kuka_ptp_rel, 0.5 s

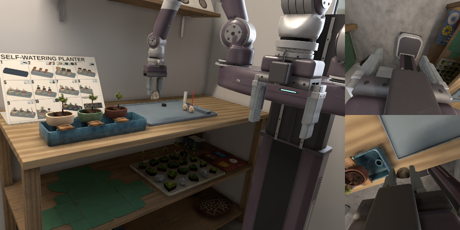R joints 72 22 40 97 -4 22 31, 159 -519 155, -3 1 -100, -99 17 3, 35. L joints -4 6 34 108 0 32 4, 378 167 251, 0 0 -100, 0 -100 0, 94. Torso joints 845. Base. Camera 850 383 380, -65 -71 -27, -76 65 10

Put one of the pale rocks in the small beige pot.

R: PTP_REL {A1 -19.44, A2 1.30, A3 -1.80, A4 -3.93, A5 9.98, A6 2.18, A7 -21.10}
R: GRIP(32.5)
L: PTP_REL {A1 -0.04, A2 -0.01, A3 0.00, A4 0.01, A5 -0.02, A6 0.00, A7 0.06}
